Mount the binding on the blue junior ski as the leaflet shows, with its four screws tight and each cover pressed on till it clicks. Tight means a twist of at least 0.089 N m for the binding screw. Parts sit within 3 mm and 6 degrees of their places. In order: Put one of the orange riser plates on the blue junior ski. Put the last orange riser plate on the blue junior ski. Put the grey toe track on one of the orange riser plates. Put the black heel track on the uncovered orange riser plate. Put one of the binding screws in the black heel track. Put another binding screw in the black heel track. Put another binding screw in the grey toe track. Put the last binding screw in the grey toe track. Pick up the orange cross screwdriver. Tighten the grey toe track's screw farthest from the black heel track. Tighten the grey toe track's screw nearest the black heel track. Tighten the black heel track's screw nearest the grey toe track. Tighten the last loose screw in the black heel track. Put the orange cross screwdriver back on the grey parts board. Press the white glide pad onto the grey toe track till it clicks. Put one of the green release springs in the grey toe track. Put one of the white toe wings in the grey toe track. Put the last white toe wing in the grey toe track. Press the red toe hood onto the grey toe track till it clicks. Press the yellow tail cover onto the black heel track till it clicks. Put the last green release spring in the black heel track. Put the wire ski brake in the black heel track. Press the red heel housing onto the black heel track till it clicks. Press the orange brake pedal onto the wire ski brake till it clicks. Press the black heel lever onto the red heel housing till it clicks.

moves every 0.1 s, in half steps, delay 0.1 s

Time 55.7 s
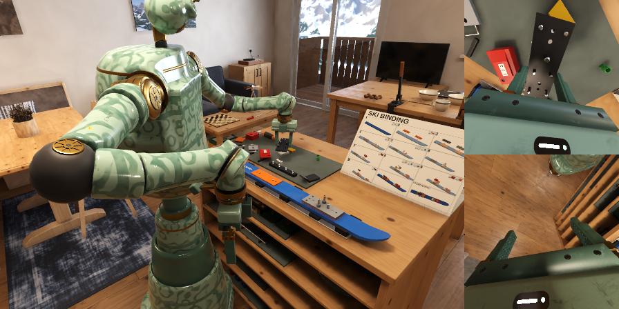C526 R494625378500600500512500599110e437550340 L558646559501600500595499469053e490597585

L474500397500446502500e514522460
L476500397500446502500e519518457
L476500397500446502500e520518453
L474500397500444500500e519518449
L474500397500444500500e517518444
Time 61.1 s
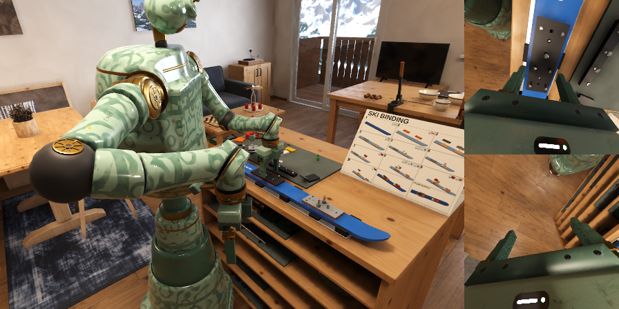C526 R494625378500600500512500599110e437550340 L534649503500600500579500562062e492610560

L517484565
L524492582e487486553
L528498592500500500460e479488551
L528500593500500500460e478486549
L528502592500500500467e479484545
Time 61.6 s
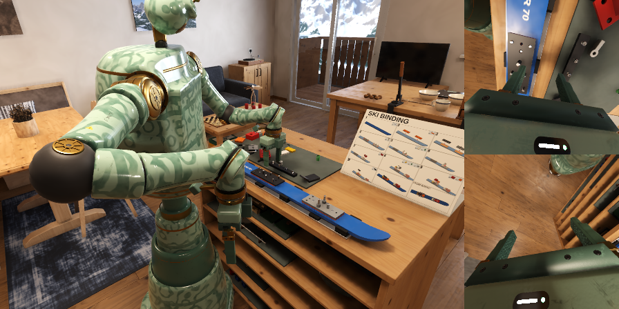C526 R494625379500600500512500599110e437550340 L539645520500600500579500562053e491605572

L526512583e481488535
L520520571e481494523
L512528543
L503532515
L500520502
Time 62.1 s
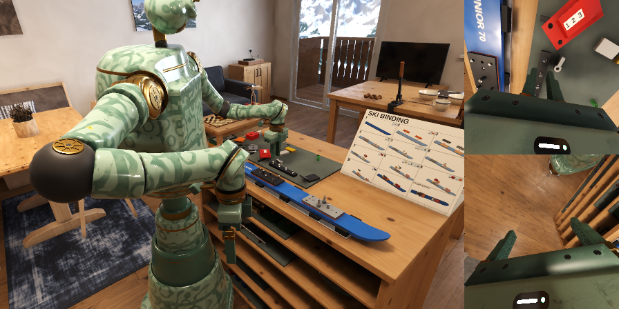C526 R494625379500600500512500599110e437550340 L545649540499600500579501561020e485603580

L500506500
L500500500
hold
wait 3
L500500498
hold
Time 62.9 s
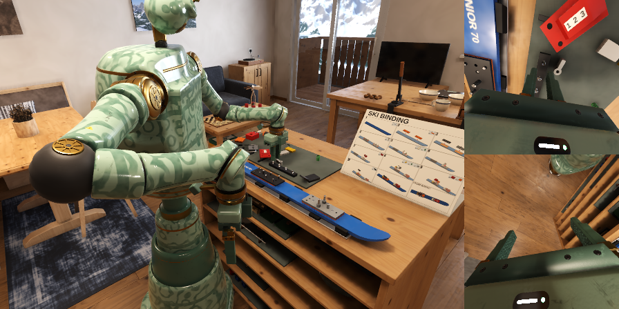C526 R494625378500600500512500599110e437550340 L545652540500600500579500561020e485604579

hold
hold
L492508511
L486520520
L488526518
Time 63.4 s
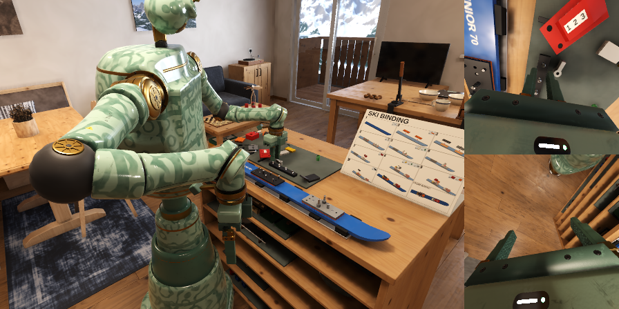C526 R494625378500600500512500599110e437550340 L545654541500600500579500561020e484604579

L492528511
L497518504
L498506500500500500480
hold
L500498500
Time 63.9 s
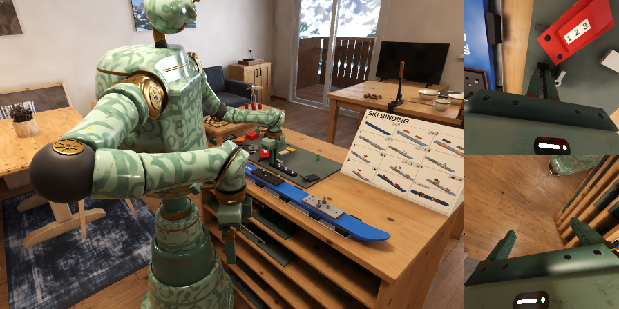C526 R494625378500600500512500599110e437550340 L543658543500600500579500561008e481605580

hold
L500496500
L500484500
L500466500
L500450500e510486512
L496438499500502500500e515482517
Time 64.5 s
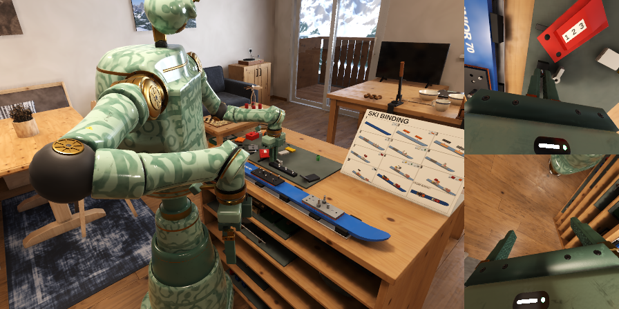C526 R494625378500600500512500599110e437550340 L543655543500600500579500561008e482604581

L488438487500516500500e517478518
L477448471500534502500e516480513
L463470452500556502500e510494500
L449490439500572502500e500510488
L445498432500580500500e498518479
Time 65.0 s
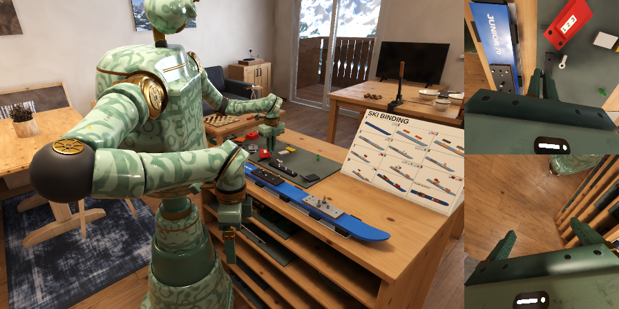C526 R494625378500600500512500599110e437550340 L538641537500600500592500540008e485600584

L445500432498580500500e499520475
L448506436500574502500e498522471
L452512443500566502500e496524469
L469520463500544500500
L487526485498518500500
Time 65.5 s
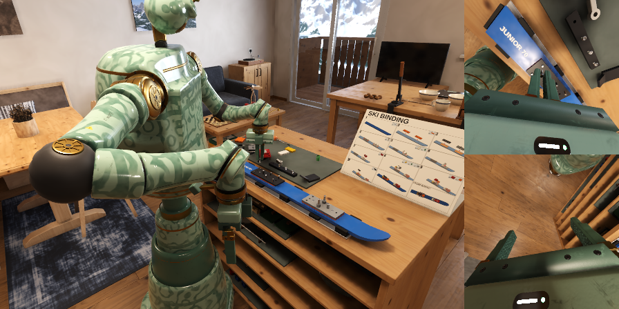C526 R494625378500600500512500599110e437550340 L524642520500600500596500471008e484606577

L497518495
L498508500500500500500
L500500500
hold
hold
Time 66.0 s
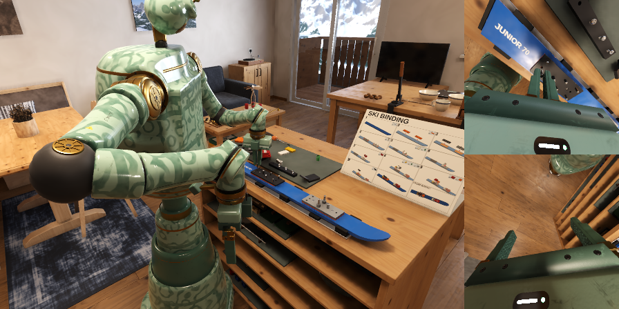C526 R494625378500600500512500599110e437550340 L523646518500600500593500463008e481608575

L500502500
L500506498
L500508498
L500510500
L500510500
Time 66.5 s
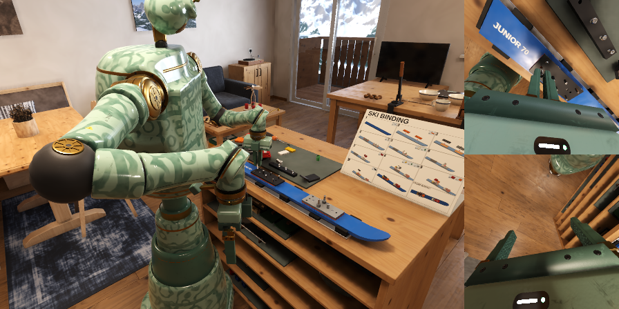C526 R494625378500600500512500599110e437550340 L523647517500600500593500463008e481609574

L498510502
L498510502
L500510500
L500510500
L500510500
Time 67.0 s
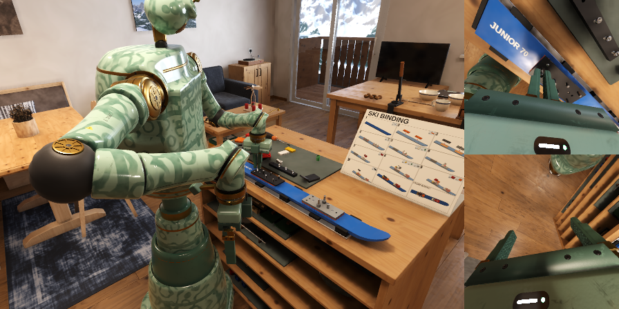C526 R494625378500600500512500599110e437550340 L523650517500600500593500463008e479610573

L500510500
L500500500
hold
hold
hold
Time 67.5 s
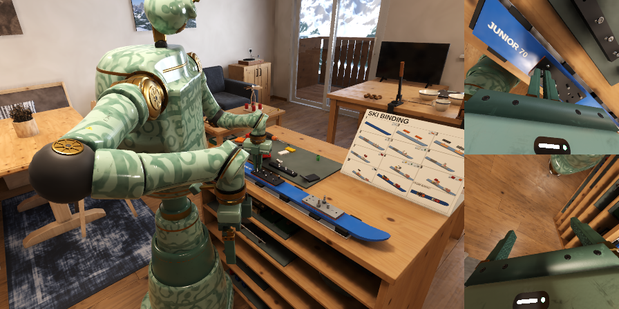C526 R494625378500600500512500599110e437550340 L523651517500600500593500463008e479610573

hold
hold
L500496500
L500492500
hold
hold
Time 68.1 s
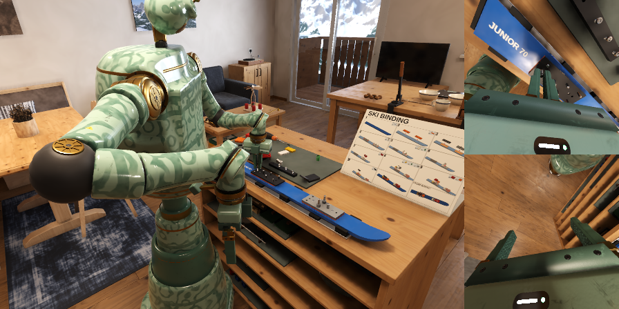C526 R494625378500600500512500599110e437550340 L523650517500600500593500463008e479610573

L500498502
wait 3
L500502500
L500506500
L498508500
L498508500
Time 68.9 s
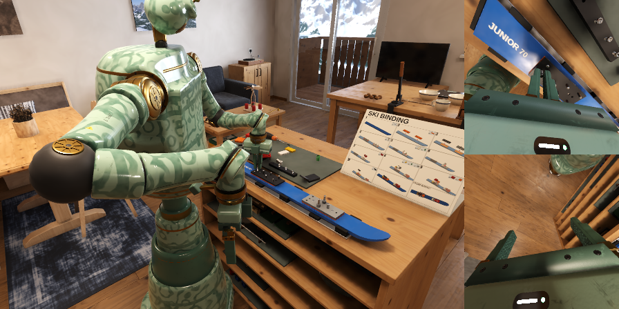C526 R494625378500600500512500599110e437550340 L523651518500600500593500463008e479610574

L500508500
L500508500
L500508500
L500506500
L500500500
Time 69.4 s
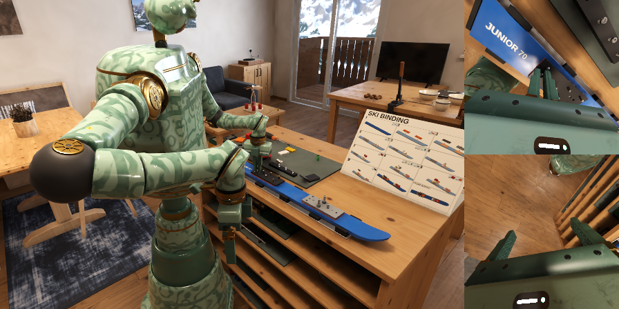C526 R494625378500600500512500599110e437550340 L523653518500600500593500463008e478611573

hold
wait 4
L500500500500500500510
L500500500500500500509
hold
hold
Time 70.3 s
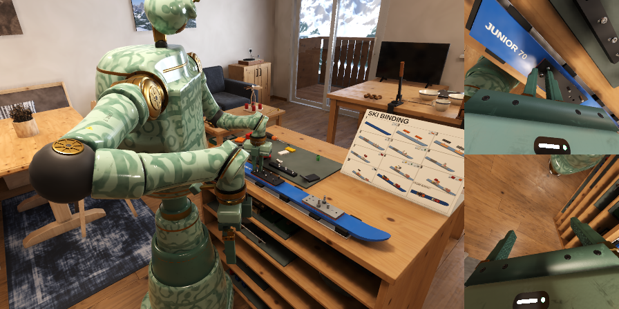C526 R494625378500600500512500599110e437550340 L523653518500600500593500463017e478611573

hold
L500494500
L500488500
L500476500
L504466503500498500500
L527468516500486500500
L557476530500470500500
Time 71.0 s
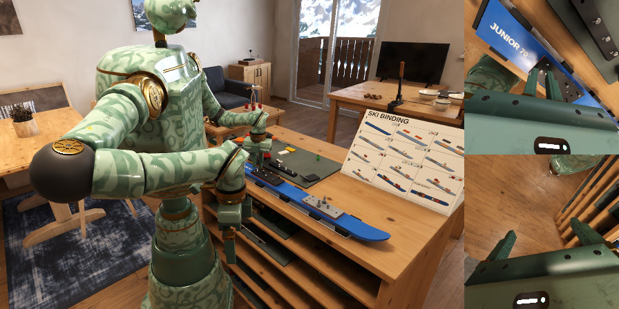C526 R494625378500600500512500599110e437550340 L523648518500600500593500463017e481609575

L580486539500458500500e531486498
L589496545500452500503e529492490
L587506544500452500500e528494485
L577516540500456498500e524498482
L552526527500472498500e510504482
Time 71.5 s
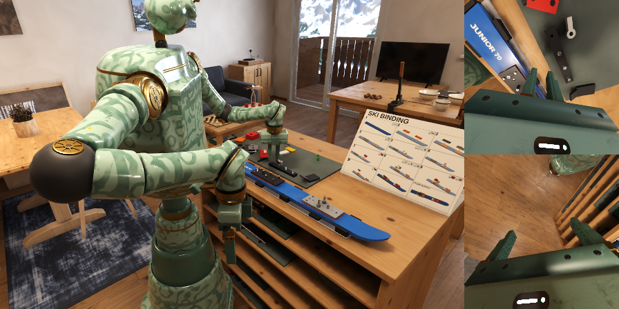C526 R494625378500600500512500599110e437550340 L543646528499600500600501500020e489605574

L522532511500488498500
L504524501
L498510500
hold
hold
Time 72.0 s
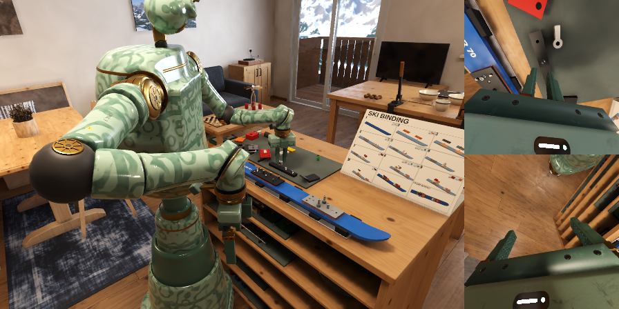C526 R494625378500600500512500599110e437550340 L550652531500600500599500514020e490606571

L498506508
L497514516
L496520520
L496524520
L498524512
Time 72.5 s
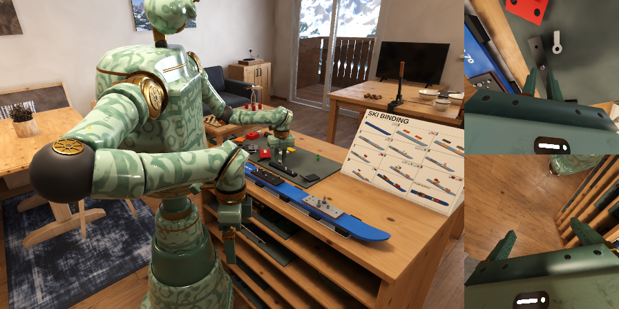C526 R494625378500600500512500599110e437550340 L550654534500600500599500513020e488607572

L499520504
L498510500
hold
hold
L500500500500500500480
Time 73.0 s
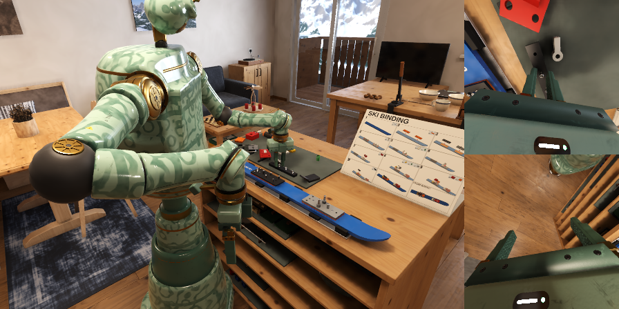C526 R494625378500600500512500599110e437550340 L549659535500600500599500513020e487608572

hold
hold
hold
L500496500
L500482500
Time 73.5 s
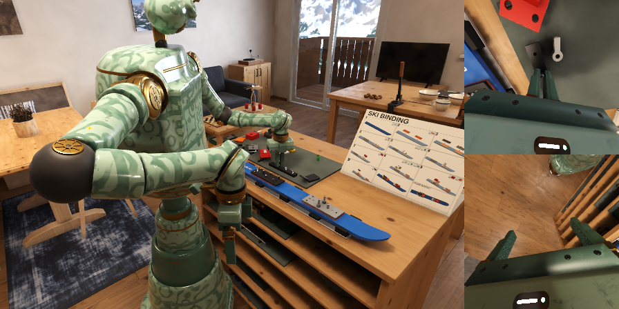C526 R494625378500600500512500599110e437550340 L550659535500600500599500513008e487608572

L500466502
L500450502
L499440496500502502500e518484510
L495442476500510502500e522486500
L487452452500518500500e526490491
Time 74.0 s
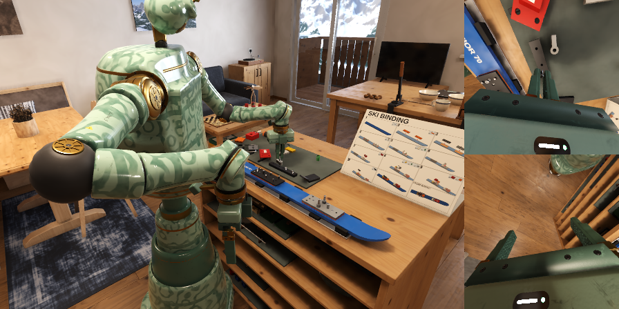C526 R494625378500600500512500599110e437550340 L549647535500600500599500512008e489605574

L480472427500528500500e528500473
L476492407500534502500e526510454
L475500401500536502500e524512444
L475500403500536500500e520512441
L476498407498536500500e525504450
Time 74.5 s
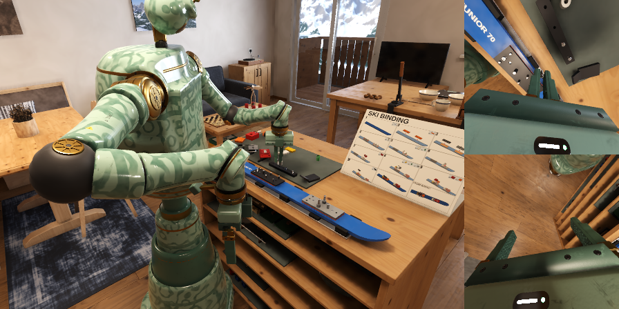C526 R494625378500600500512500599110e437550340 L544642512500600500599500483008e496605566

L478500416498532500500e527496459
L485508442500522500500
L490514467500512500500
L495510485498506500500
hold
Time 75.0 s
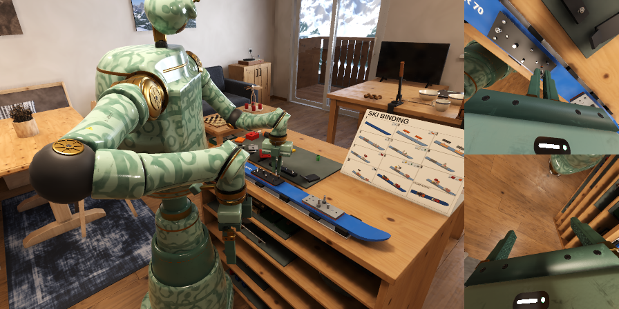C526 R494625378500600500512500599110e437550340 L540644496500600500593500462008e500606555

hold
hold
L498508500
L498516500
L498518500
L500518500
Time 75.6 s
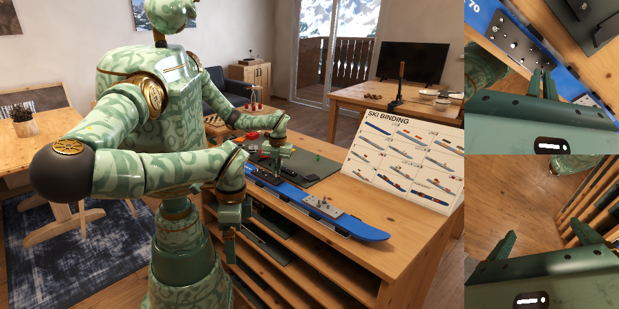C526 R494625378500600500512500599110e437550340 L539646496500600500592500462008e499607554

L500512500
hold
hold
hold
L498504500
L498508500
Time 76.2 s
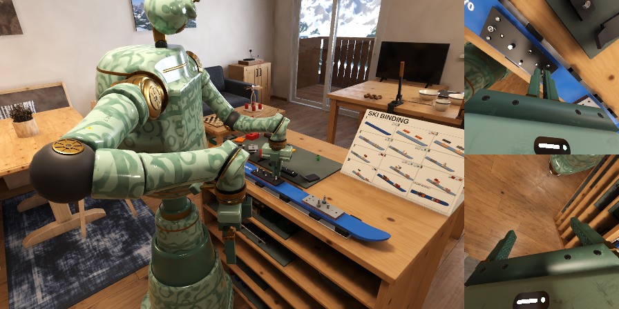C526 R494625378500600500512500599110e437550340 L539649496500600500592500462008e498608553

L500508500
L500508500
L500500500
hold
hold
hold
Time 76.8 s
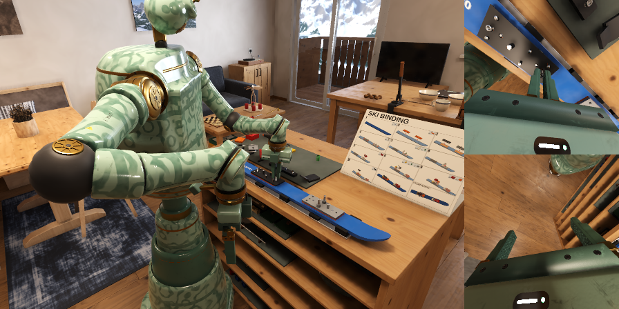C526 R494625378500600500512500599110e437550340 L539650495500600500592500462008e497609553

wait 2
L500498502
L500496502
L500492502
hold
L502498502
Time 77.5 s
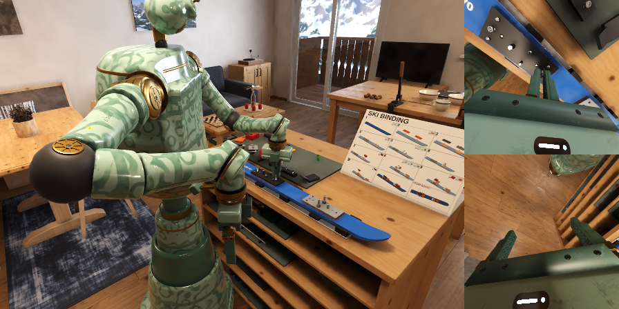C526 R494625378500600500512500599110e437550340 L539649496500600500592500462008e498608554

hold
L500498502
hold
hold
hold
L500504500
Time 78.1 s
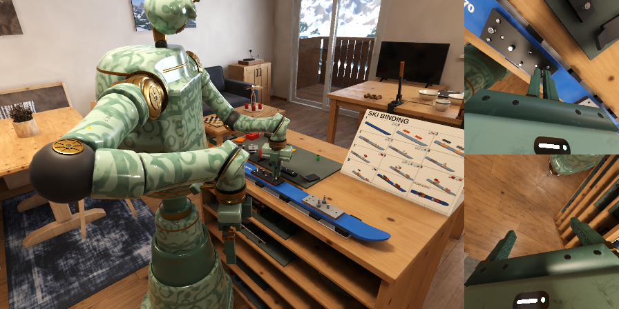C526 R494625378500600500512500599110e437550340 L540649496500600500592500462008e498608554

L500508500
L498508500
L498508500
L500510500
L500510500
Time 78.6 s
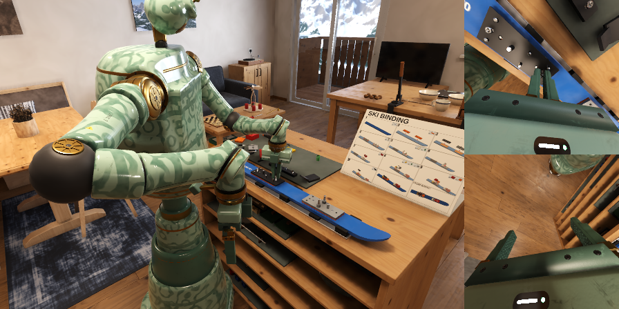C526 R494625378500600500512500599110e437550340 L540651496500600500592500462008e497609554

L500508502
L498508502
L500508500
L500508500
hold
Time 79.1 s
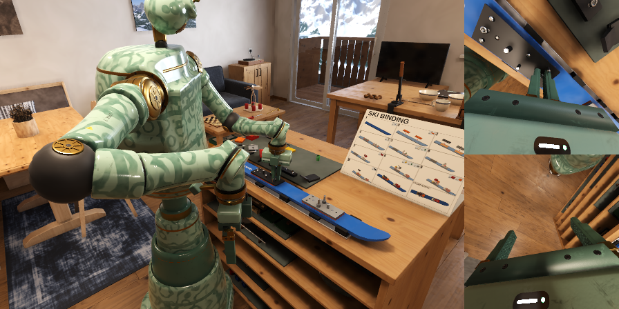C526 R494625378500600500512500599110e437550340 L540653496500600500592500462008e496609553

L500500500
hold
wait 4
L500500500500500502510
hold
hold
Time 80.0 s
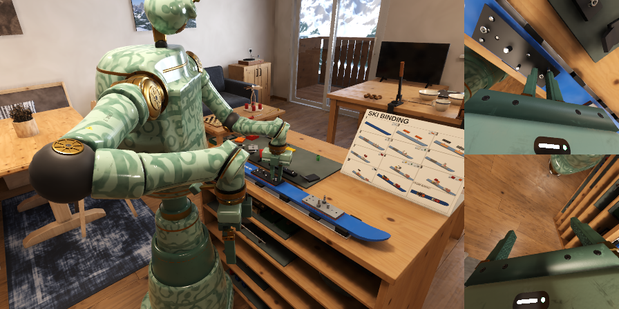C526 R494625378500600500512500599110e437550340 L540653496499600500592501462018e496609553

hold
L498496502
L500490502
L500482500
L500474500
L500470500
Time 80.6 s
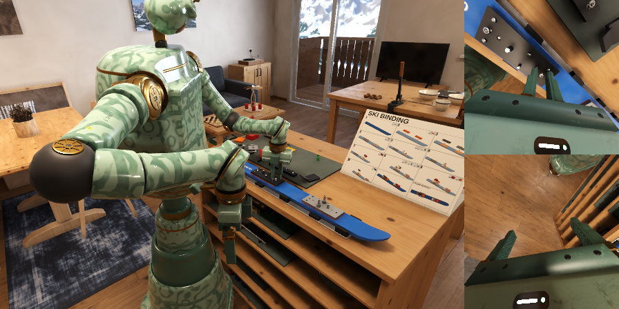C526 R494625378500600500512500599110e437550340 L540651496499600500592501462018e497609554

L500472500
L500480500
hold
hold
hold
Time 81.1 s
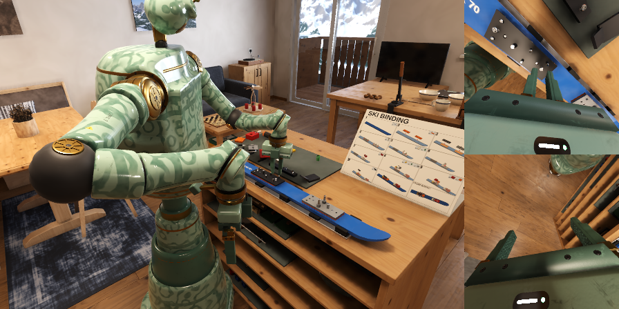C526 R494625378500600500512500599110e437550340 L540646496500600500592500462018e500606555

B501499495
B505496482
B509493465
B513490451
B515488442
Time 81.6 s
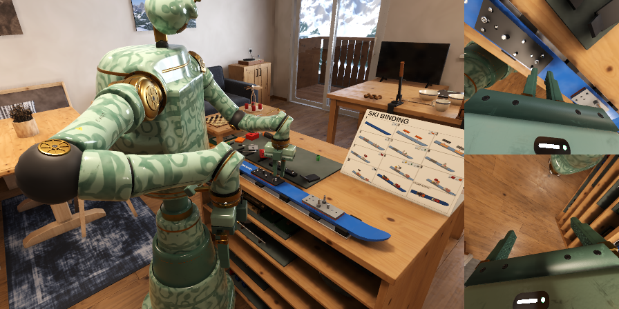C526 R490624374500600500518500598110e431550338 L542646489499600500590500457018e506606549

B515488441
B513489448
L498498502 B510492461
B506496478
hold
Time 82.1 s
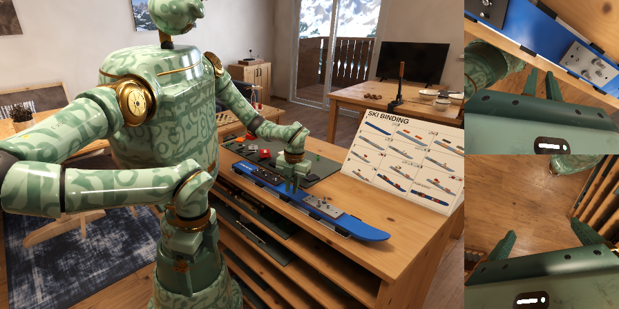C526 R475625358500600500536500593110e410550335 L548646461499600500580501440018e524606528

hold
hold
hold
hold
hold
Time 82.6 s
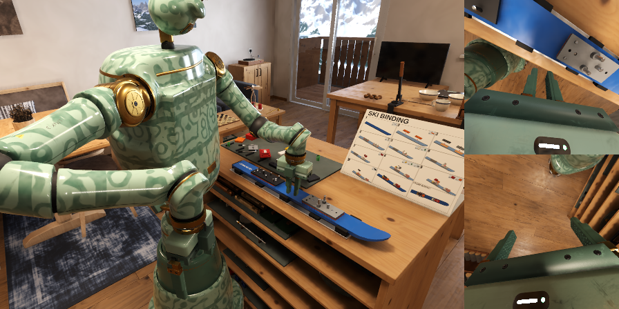C526 R474625357500600500537500593110e408550335 L548646459499600500579501439018e525606526

L500500504500500500503
L501500518500496500500
L502502538500490500500
L506504566500484500500
L510504592500480500500e483496581
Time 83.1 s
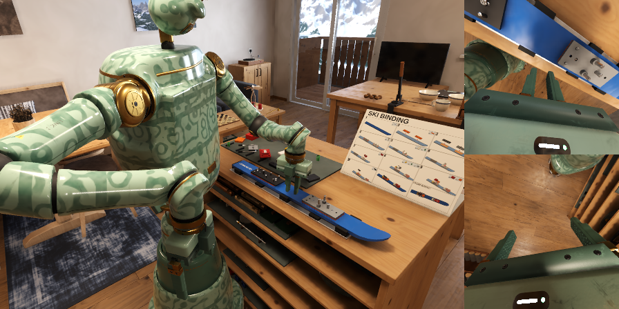C526 R474625357500600500537500593110e408550335 L549646463499600500581501442021e525606530

L510506604500476500500e475492590
L511508608500476500500e472486592
L511506608500476500500e467478590
L511506608502474500500e467472586
L511506608502474500500e465468582
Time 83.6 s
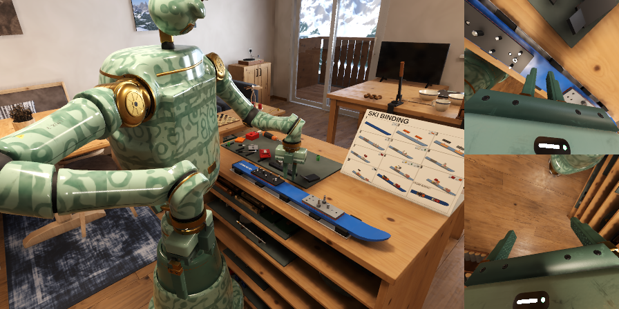C526 R474625357500600500537500593110e408550335 L552648491500600499592500461021e518603554

L511508608500474500500e463464578
L510506604500476500500e464460572
L510506596502478500500e468462560
L506512568502484500500
L504518540502492500500
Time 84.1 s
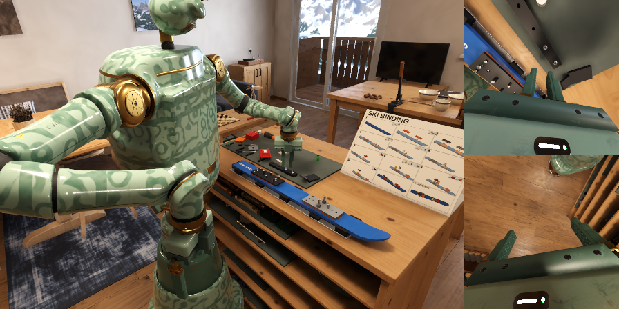C526 R474625358500600500537500593110e408550335 L555649519500600500599500483021e508593575

L501512518
L500504506500498500500
hold
hold
L500510508
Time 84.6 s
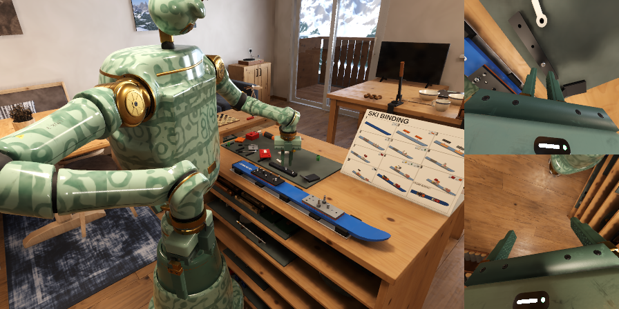C526 R474625357500600500537500593110e408550335 L555652524500600500599500488021e506592577

L501522516500502500500
L501528514
L500528508
L500518504
hold
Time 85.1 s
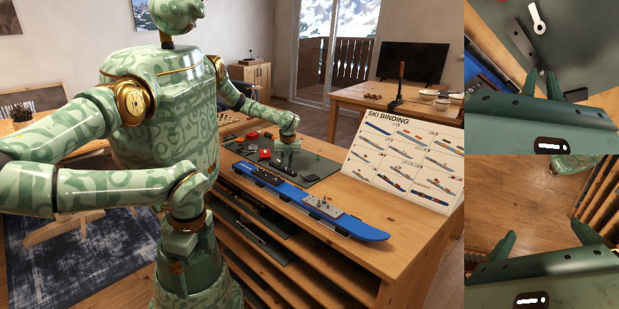C526 R474625358500600500537500593110e408550335 L556658527500600500599500487021e504593577

hold
L500498500500500500479
hold
hold
hold
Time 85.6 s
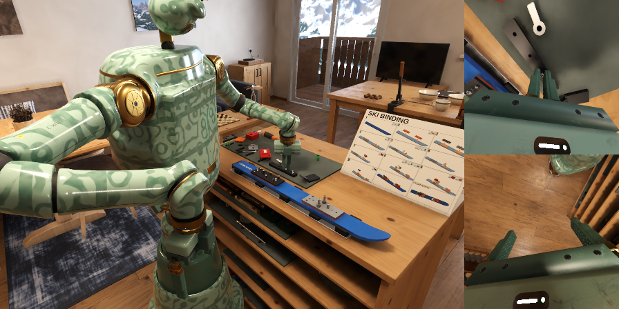C526 R474625357500600500537500593110e408550335 L556658527500600500599500487008e504594577

L500496500
L500484500
L500468500
L500450498e511478513
L500440492500502500500e517474511
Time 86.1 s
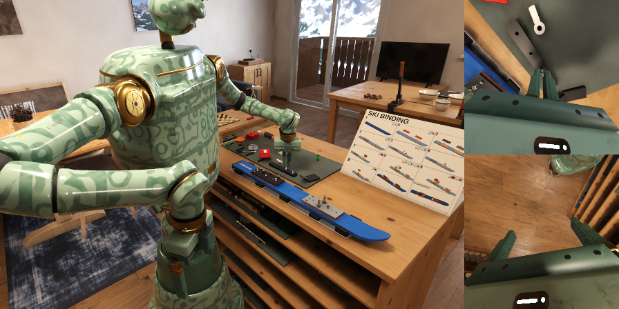C526 R474625357500600500537500593110e408550335 L556653527500600500599500487008e505592578

L504450464500508500500e531492488
L510468433500516502500e544518459
L515484411500520502500e548538437
L516494401500522500500e548542425
L514500399500522498500e545538419
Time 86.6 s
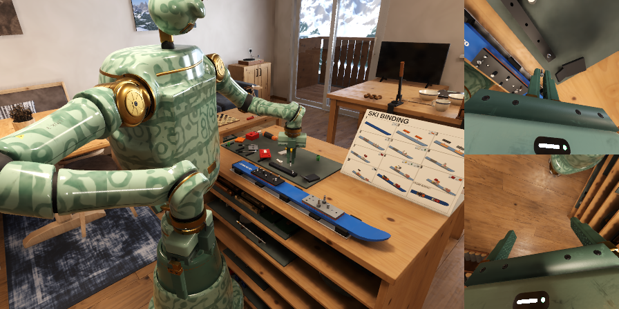C526 R474625357500600500537500593110e408550335 L558644512499600500597501475008e514593572

L514500399498522498500e541532415
L514500401498522500500e537528412
L514500401500524500500e535522410
L514500399500524498500e530516408
L514498399498522498500e526510408
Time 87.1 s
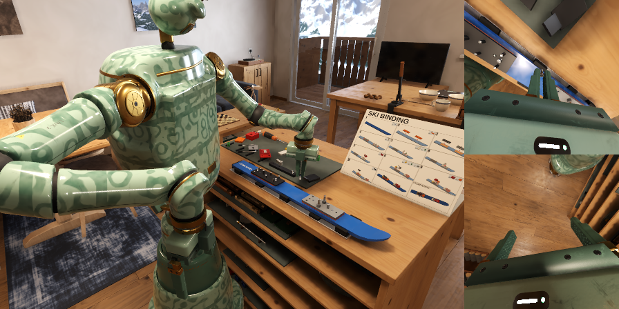C526 R474625357500600500537500593110e408550335 L562644484499600501589501454008e525601548

L512498407498520498500e521506411
L511500417498520500500
L508508441498514500500
L506514466498506498500
L501512486500502498500
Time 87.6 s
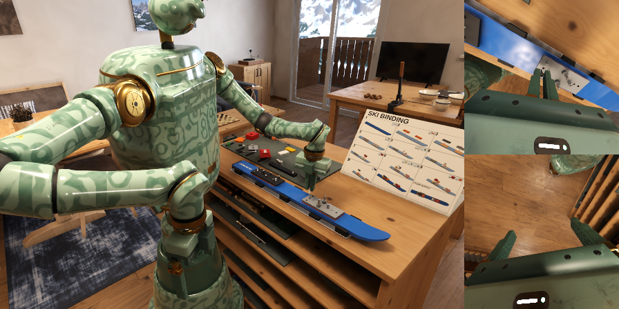C526 R474625357500600500537500593110e408550335 L565645463499600500580501440008e530602526

hold
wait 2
L500500502
L500504504
L500508504
L500508502
